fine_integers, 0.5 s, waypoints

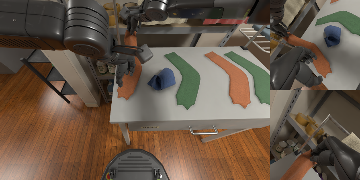R 673 16 998, 31 16 -94, 84 42 35, 0, tips 16 42 126, 22 54 127, 7 51 127, -12 47 122, -27 49 110. L 415 34 954, -9 5 -99, -91 40 10, 54, tips 13 -12 124, 22 -81 126, 3 -81 126, -13 -80 121, -27 -83 109. Base. Head 0 46. Camera 155 0 1252, 57 0 -82, 0 -100 0
67316,1636,99763,15345,24916,4466,0,1560,4167,12560,2182,5354,12653,678,5095,12657,-1232,4681,12184,-2717,4886,10961,41521,3442,95412,16848,-25879,-1367,5396,1318,-1195,12379,2236,-8083,12616,279,-8101,12597,-1251,-8025,12124,-2742,-8271,10935,0,0,0,-14,7974

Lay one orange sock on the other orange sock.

67340,1633,99753,15343,24914,4470,0,1932,8064,10501,1899,3150,11630,502,3809,11946,-1232,4673,12184,-2708,4882,10961,44808,4389,87720,18860,-25149,23,5202,1457,-1333,12394,2131,-7987,12513,432,-8004,12499,-1259,-8050,12118,-2730,-8300,10928,-1,-11,2,-14,7971
